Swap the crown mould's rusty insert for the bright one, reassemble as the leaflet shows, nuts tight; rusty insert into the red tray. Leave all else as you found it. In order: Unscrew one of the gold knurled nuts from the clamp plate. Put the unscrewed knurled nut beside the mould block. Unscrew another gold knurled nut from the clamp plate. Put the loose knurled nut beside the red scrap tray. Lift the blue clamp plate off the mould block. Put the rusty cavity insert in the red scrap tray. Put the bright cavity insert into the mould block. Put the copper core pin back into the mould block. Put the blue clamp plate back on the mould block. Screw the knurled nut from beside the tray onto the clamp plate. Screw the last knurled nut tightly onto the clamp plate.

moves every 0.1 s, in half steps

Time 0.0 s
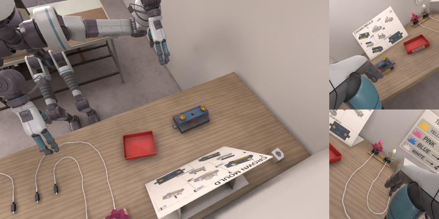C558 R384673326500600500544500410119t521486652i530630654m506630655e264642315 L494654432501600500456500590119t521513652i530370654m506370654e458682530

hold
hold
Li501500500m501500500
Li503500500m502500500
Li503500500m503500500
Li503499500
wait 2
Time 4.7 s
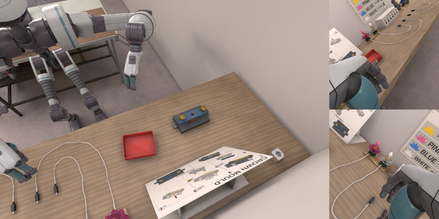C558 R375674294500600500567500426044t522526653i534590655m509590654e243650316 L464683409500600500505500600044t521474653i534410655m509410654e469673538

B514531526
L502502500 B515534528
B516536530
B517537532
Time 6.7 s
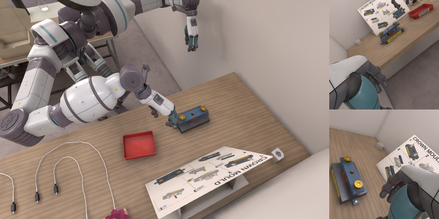C558 R501674347500600500589500454044t522526653i534590655m509590654e372650321 L544684486500600500469500595044t521474653i534410655m509410654e503673610

hold
hold
hold
hold
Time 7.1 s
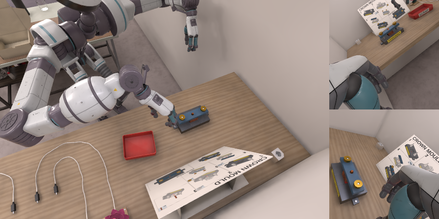C558 R500673347500600500589500454044t522526653i534590655m509590654e372650321 L543684486500600500469500595044t521474653i534410655m509410654e503673610

L503500487500502500500
L504500472
L505498453500504500500
L507500443500506500500
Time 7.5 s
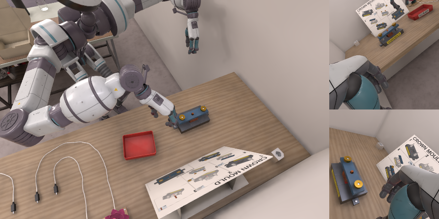C558 R501673347500600500589500454044t522526653i534590655m509590654e372650321 L544683479499600501472499596044t521474653i534410655m509410654e505661609

L509500436498508500500e519346477
L510500432498508500500e523354457
L511500425498508500500
L512500421498508499500
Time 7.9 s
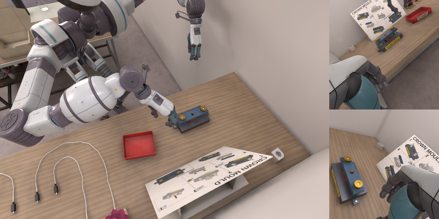C558 R501674347500600500589500454044t522526653i534590655m509590654e372650321 L546683464499600502478498597044t521474653i534410655m509410654e510627600

L514498406496510499500
L516498387496510501500
L516496373498510500500
L514494365498512499500
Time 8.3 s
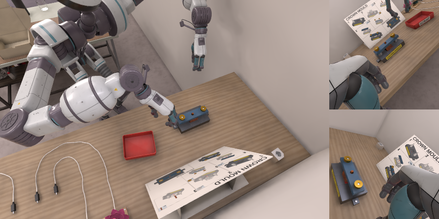C558 R501673347500600500589500454044t522526653i534590655m509590654e372650321 L549682439499600501485499599044t521474653i534410655m509410654e519606576

L514490363498510499500
L512488365498508500500
L511486368496508499500e536494376
L511486370496508499500e533506381
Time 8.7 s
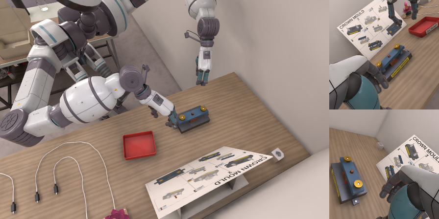C558 R501674347500600500589500454044t522526653i534590655m509590654e372650321 L551680414500600501491499600044t521474653i534410655m509410654e527599547

L513488369498508499500
L513486367498508499500e523518377
L509490376498508499500e525538391
L509498393498506499500e525552409
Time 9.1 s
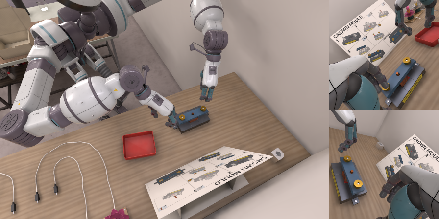C558 R500674347500600500589500454044t522526653i534590655m509590654e372650321 L553677386500600501498499600044t521474653i534410655m509410654e532603521

L509508426e518544438
L504520466e509526471
L501520494e505512495
L500510502498500500500e502506501
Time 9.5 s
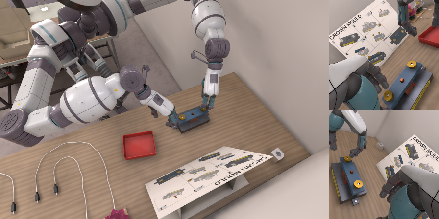C558 R501673347500600500589500454044t522526653i534590655m509590654e372650321 L554681377500600501499499600044t521474653i534410655m509410654e534610513

hold
hold
hold
hold
hold
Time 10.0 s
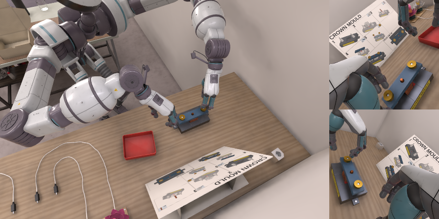C558 R501674347500600500589500454044t522526653i534590655m509590654e372650321 L554681376500600500499500600044t521474653i534410655m509410654e534610513

R501500504 L499500504
R501500506 L500500508 B502499498
R500500510500498500500 L501500512 B504499497
R501500514 L500502516500498500500 B505499496
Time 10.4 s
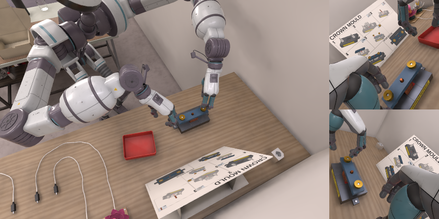C558 R500673347500600500589500454044t522526653i534590655m509590654e372650321 L554681377500600500499500600044t521474653i534410655m509410654e535610513

R502502518500498500500 L499502521 B506498495
R504500524500498500500 L501500529500498500500 B507498494
R503500528500498500500 L500498533500498500500 B509498493
R504500532500496500500 L500500535500496500500 B510498493
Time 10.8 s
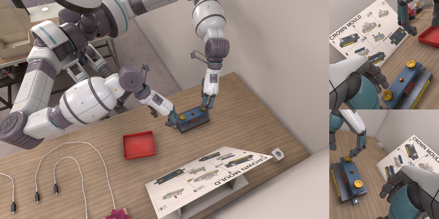C558 R500673348500600500589500454044t522526653i534590655m509590654e373650318 L554681377500600500499500600044t521474653i534410655m509410654e537609514

R506500533 L501500539 B511497492
R505502536500496500500 L500502543500496500500 B512497491
R503500538500496500500 L499500546500496500500 B513497489
R504500540500496502500e519492503 L500500549502496501500 B514497489
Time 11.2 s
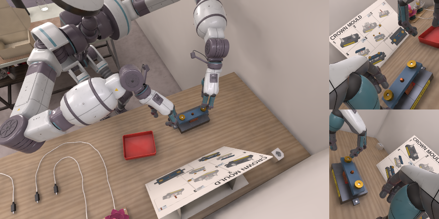C558 R501674348500600499589499454044t522526653i534590655m509590654e374650315 L554681377500600499499501600044t521474653i534410655m509410654e540608514

R507500544500496502500e517490502 L501500553502496501500 B514496489
R508500548500494500500 L499498554500496500500 B515496488
R504500549 L500500558500496500500 B516496487
R504500549502496500500 L500500558500496500500 B516496487
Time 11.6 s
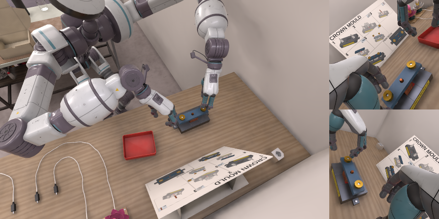C558 R500673347500600499589500454044t522526653i534590655m509590654e376649310 L554681377500600500499500600044t521474653i534410655m509410654e544608515

R506500550502494500500 L500502558500494500500 B516496488
R507500552500494500500 L500500560502494500500 B516496488
R507500552500494500500 L500498560502496501500 B517496487
R506500550500494502500e526490504 L500500560500496502500 B517496487
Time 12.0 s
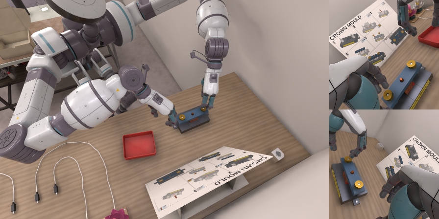C558 R500673348501600500589499454044t522526653i534590655m509590654e379649304 L554681377500600500499500600044t521474653i534410655m509410654e548609515

R506502548500496502500e526490504 L500500558500494500500 B516496487
R506500548500496500500e524490504 L500500558502494500500 B516496487
R504498549500494500500e524492504 L497498556502496500500 B515496488
R505498544e526496504 L498500552500496502500 B515496489
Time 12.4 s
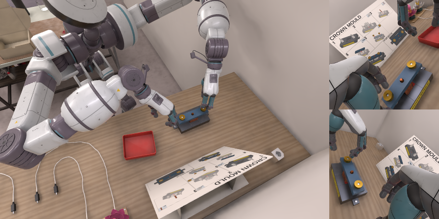C558 R500673348500600499589500454044t522526653i534590655m509590654e381647299 L554681377500600500499500600044t521474653i534410655m509410654e551612516

R506502542500496500500 L500502549500496502500 B514496489
R506500542500496500500 L501500547502496500500 B513496489
R503500538500496502500 L501500545502496500500 B512497490
R502498534500496500500 L498498542 B512497491
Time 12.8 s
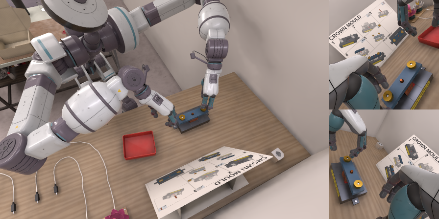C558 R500674347500600500589500454044t522526653i534590655m509590654e384646295 L554681376500600500499500600044t521474653i534410655m509410654e554616516

R504500532500496500500 L499500537500498500500 B511498492
R505500528 L502500533500498500500 B509498493
R504500524502498500500 L501500529 B508498494
R501498522 L500498525500498500500 B507498495
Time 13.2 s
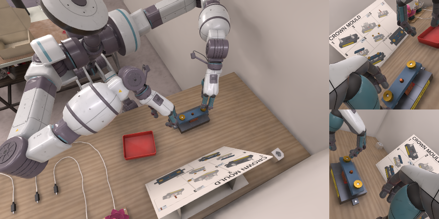C558 R501674347500600500589500454044t522526653i534590655m509590654e386646292 L554681376500600500500500600044t521474653i534410655m509410654e556621517

R500500516500498500500 L498498519 B505499496
R501500512 L499502515502498500500 B504499497
R502500508 L500502510 B502499498
hold
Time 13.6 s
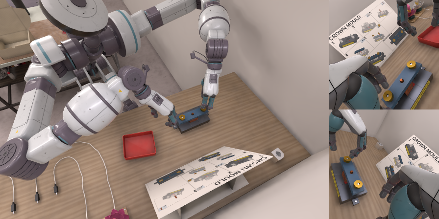C558 R500674347500600500589500454044t522526653i534590655m509590654e387646291 L554681376500600500499500600044t521474653i534410655m509410654e556623516

L498498500
hold
hold
hold
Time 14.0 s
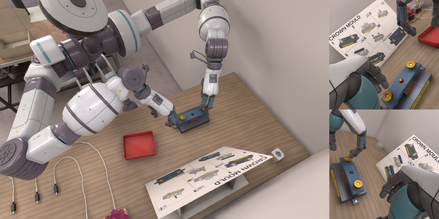C558 R500673347500600500589500454044t522526653i534590655m509590654e387646291 L553681376500600500500500600044t521474653i534410655m509410654e556623516

R500500500
hold
hold
L501504496
L502512485
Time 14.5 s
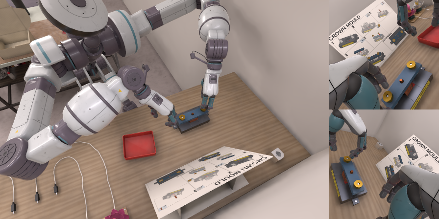C558 R500673347500600500589500454044t522526653i534590655m509590654e387646291 L553681376500600500500500600044t521474653i534410655m509410654e556623516

L503520479
L503526479
L504530483
L502530491
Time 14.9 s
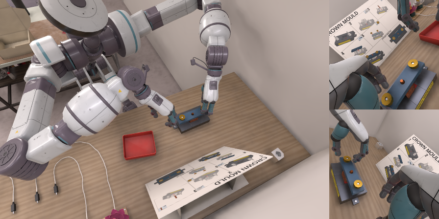C558 R500673347500600500589500453044t522526653i534590655m509590654e387646291 L554686372500600501500499600044t521474653i534410655m509410654e557621511

L501524506
L502512524
L512502532
L532500523
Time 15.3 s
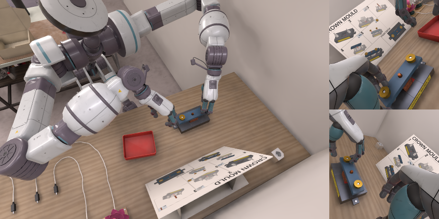C558 R500673347500600500589500453044t522526653i534590655m509590654e387646291 L556689376500600500500500600048t521474653i535403655m509409655e557624515

L548502519
L545502532i498510499
L521502542i498512499
L480500536i499512498
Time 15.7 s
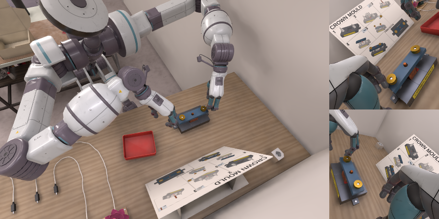C558 R501674347500600500589500454044t522526653i534590655m509590654e387646291 L563690382500600500499500600044t521475653i533411655m509410655e556629521

L449496517i500507499
L435498497i501499500
L434500483i501495501
L435504477i501493501
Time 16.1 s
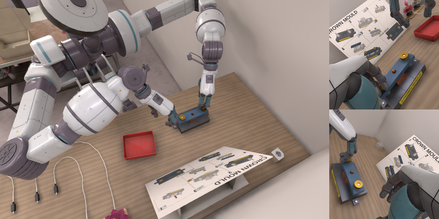C558 R500673348500600500589500454044t522526653i534590655m509590654e387646291 L551688382501600499498501600037t521474653i533413654m507421651e555630523

L446506474m502489504
L486508468m502485505
L527506469m502487503
L554504485
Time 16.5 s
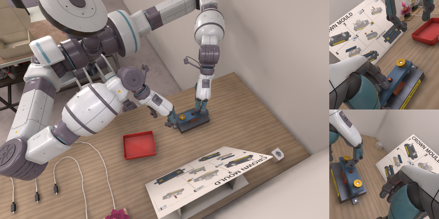C558 R500673347500600500588500453044t522526653i534590655m509590654e386646291 L547689376501600500500500600045t522474653i534410654m510407655e556624516

L565500498
L565500507m499503500
L560500516m499506500
L547502534i497510499m499505499
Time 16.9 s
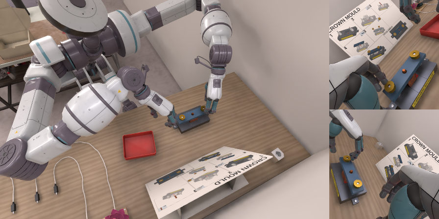C558 R500674347500600500588500453044t522526653i534590655m509590654e387646291 L561689377500600500500500600051t521475653i535400655m510406656e557625516

L521502544i497514499m499505499
L482500535i499514499
L450498514
L437498495i501499500
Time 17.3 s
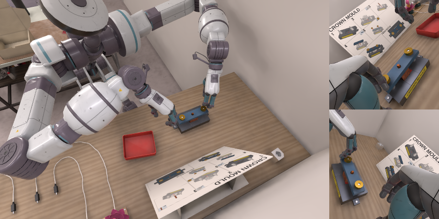C558 R500673348500600500589500454044t522526653i534590655m509590654e387646291 L556689384500600500499500600041t521475653i532417654m509410655e555631524

L436500483i501495501
L435504479i501493501
L448508474m502489503
L488508468m502486504
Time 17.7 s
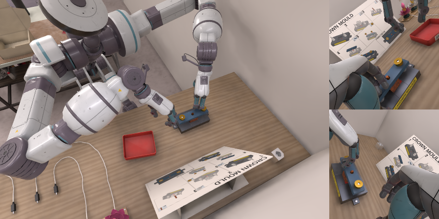C558 R500673348500600500589500453044t522526653i534590655m509590654e387646291 L545689379501600500499500600043t522474653i534410655m509412654e555626520

L529506468m501488503
L554502485
L566500500
L566500509m498503500
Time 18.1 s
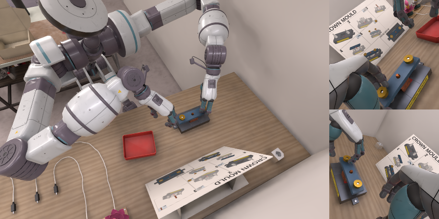C558 R500673347500600500588500453044t522526653i534590655m509590654e387646291 L555689376500600500500500600051t522474653i536403655m510402656e557623516

L560500516m499506499
L547502534i497511499m499506499
L521502544i498515499
L480500536i499514498m500503499
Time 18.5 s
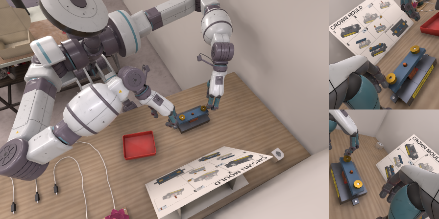C558 R500674347500600500589500454044t522526653i534590655m509590654e387646291 L563689382500600500499500600046t521475653i533408655m509408655e556629521

L450498516
L439498494i500499500
L438500482i501495501
L435504479i501493501
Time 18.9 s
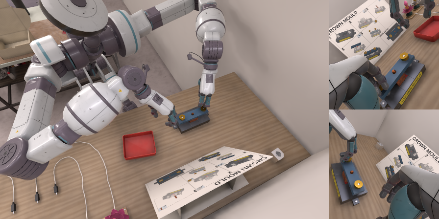C558 R500673348500600500589500454044t522526653i534590655m509590654e387646291 L550688382501600500498500600038t522474653i533412654m508420650e555628523

L448508474i501497501m502489504
L488508468i500499500m502486505
L530506470m501489504
L554502485m500494502
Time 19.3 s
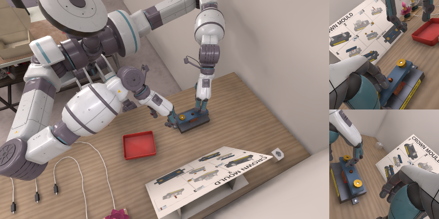C558 R500673347500600500588500453044t522526653i534590655m509590654e387646291 L549689376501600500500500600047t522474653i534410654m511404656e556622516

L566500500
L568500508m498504499
L562500516m499507498
L547502534i497511499m499506498
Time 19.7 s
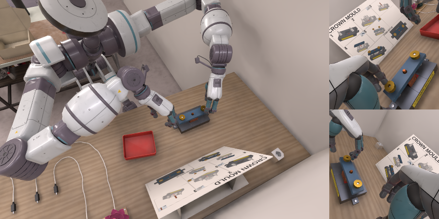C558 R500674347500600500589500453044t522526653i534590655m509590654e387646291 L561688378500600500500500600051t522475653i534400655m509406655e556624516

L519502545i498514499m500504499
L480500536i499514499
L450498516
L439500496i501499500
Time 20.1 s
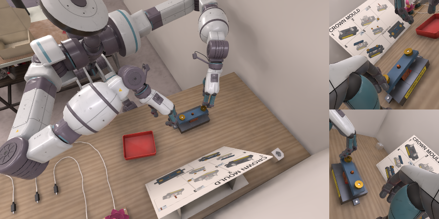C558 R500673348500600500589500454044t522526653i534590655m509590654e387646291 L558688384500600500499500600042t521475653i533415654m509409655e555630524

L438502484i501496501
L437504476i501494501
L448506472m502489503
L488506468m502486505
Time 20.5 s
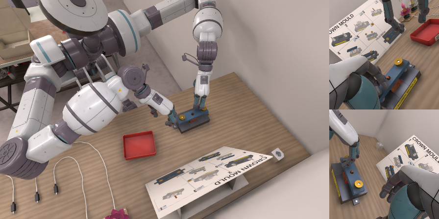C558 R500673348500600500589500453044t522526653i534590655m509590654e387646291 L545688379501600500499500600042t522474653i534410655m509413653e555624520

L530504472m501488503
L554502487
L566500502
L570500510m498504500
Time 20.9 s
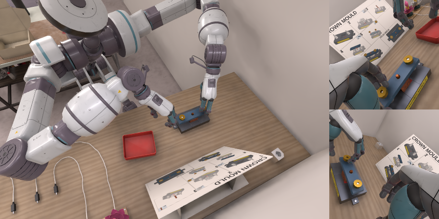C558 R500673347500600500588500453044t522526653i534590655m509590654e387646291 L555688376500600500501500600052t522474653i536402656m510401656e556622516

L564500517m498507499
L548502536500498500500i496512499m499506499
L520504547i497516498m500505499
L480502536i499513498
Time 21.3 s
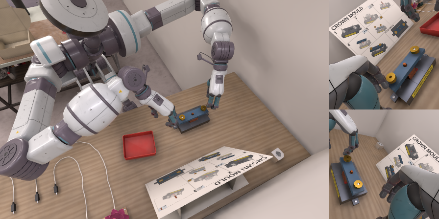C558 R501674347500600500589500454044t522526653i534590655m509590654e387646291 L563688382500600500499500600045t521475653i533410655m509408655e555628522

L449498512i500503499
L438500492i501498501
L440502482i501496501
L439504478i501495501
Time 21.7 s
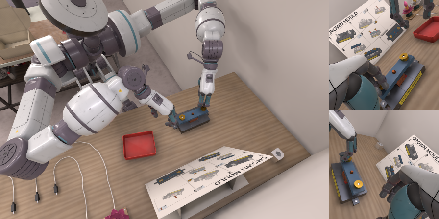C558 R500673348500600500589500454044t522526653i534590655m509590654e387646291 L550687383501600499499501600038t522474653i534411655m508420651e555628523

L450506473m502489503
L490506467i500499500m501487504
L530504470m501492502
L554500487m500498500
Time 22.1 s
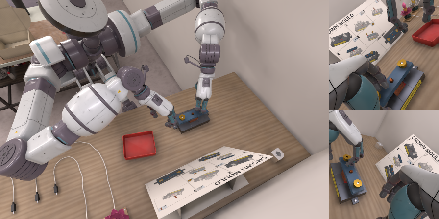C558 R500673347500600500588500453044t522526653i534590655m509590654e387646291 L548688377500600500500500600047t522474653i534410655m510405655e556621516

L556500494m499503499
L535502481m498508498
L511500470m499508499
L501500477i499504500
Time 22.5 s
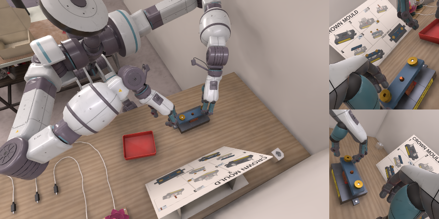C558 R500673347500600500589500454044t522526653i534590655m509590654e387646291 L555688372500600500500500600045t522475653i534409655m509409654e557619512

Li500501500m500501500
hold
hold
L500504498t500498500i500503500m500503500
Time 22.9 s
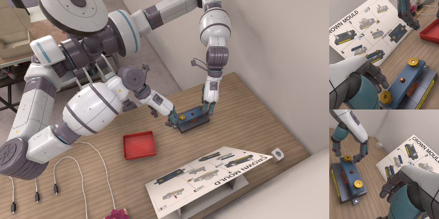C558 R500673347500600500589500454044t522526653i534590655m509590654e387646291 L555688372500600500499500600044t522475653i534410655m509410654e557618511

L497508495t500495500i500505500m500505500
Li500505500
L498502499t500495500i500505500m500505500
Lt500496500i500505500m500505500
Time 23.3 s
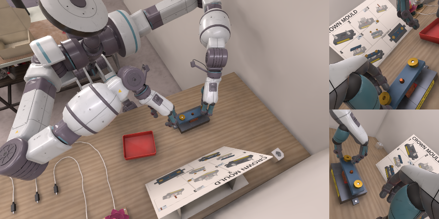C558 R500673347500600500589500453044t522526653i534590655m509590654e387646291 L554689371500600500500500600033t522469653i534416655m509416654e557618510

Lt500496500i500505500m500505500
Lt500496500i500505500m500505500
Lt500496500i500505500m500505500
Lt500496500i500506500m500505500
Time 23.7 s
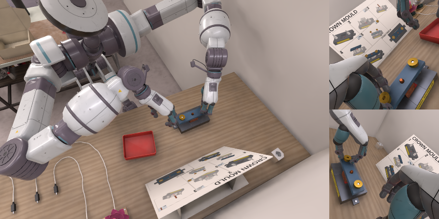C558 R500673347500600500589500453044t522526653i534590655m509590654e387646291 L554689371500600500500500600023t522465654i534422655m509422655e557618510

Lt499500500i500506500m500500499
Lt500495499i499503499m500502499
L500502502500498500500t501485496i499506497m500507497
L500502502500488500500t502480494i498507497m499509497
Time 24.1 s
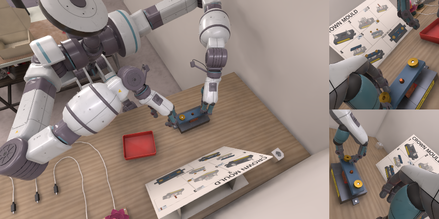C558 R500673347500600500589500453044t522526653i534590655m509590654e387646291 L554689371500600500499500600020t521464653i534424655m509423654e557618510

L500500500500476500500t502482495i499508497
L500500498500460500500i498509497m499509497
L500500500502448500500t502482495i498511497m500509497
L500498500502440500500t502479494i498511497m500509497e491462482
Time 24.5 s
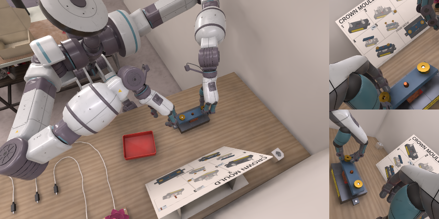C558 R500673347500600500589500454044t522526653i534590655m509590654e387646291 L554689371499600500467499594018t522463653i534424655m508424654e555612509

L500498500501434498500t502475492i498513496m500511496
L500500500500430498500m500511495
L500498500501430498500
L502498500502428500500
